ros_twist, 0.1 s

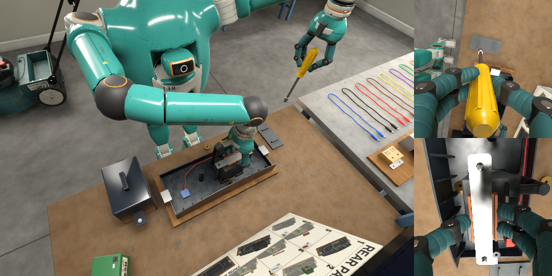R 479 43 146, -2 0 -100, -100 -1 2, 28, tips 0 -22 145, 12 23 146, -12 23 146. L 391 318 364, 0 0 -100, 99 16 0, 13, tips 0 16 145, 12 -12 145, -12 -16 145. Base. Camera 706 -221 742, -47 30 -83, 47 88 6

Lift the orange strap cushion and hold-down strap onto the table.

right_twist: {linear: {x: 0.002, y: 0.002, z: 0.045}, angular: {x: 0.00, y: 0.00, z: 0.00}}
right_gripper: {position: 0.013}
right_thumb: {thumb_x: 0.000, thumb_y: 0.000, thumb_z: 0.000}
right_index: {index_x: 0.000, index_y: 0.000, index_z: 0.000}
right_middle: {middle_x: 0.000, middle_y: 0.000, middle_z: 0.000}
left_twist: {linear: {x: 0.000, y: 0.000, z: 0.000}, angular: {x: 0.00, y: 0.00, z: 0.00}}
left_gripper: {position: 0.000}
left_thumb: {thumb_x: 0.000, thumb_y: 0.000, thumb_z: 0.000}
left_index: {index_x: 0.000, index_y: 0.000, index_z: 0.000}
left_middle: {middle_x: 0.000, middle_y: 0.000, middle_z: 0.000}
cmd_vel: {linear: {x: 0.000, y: 0.000}, angular: {z: 0.00}}
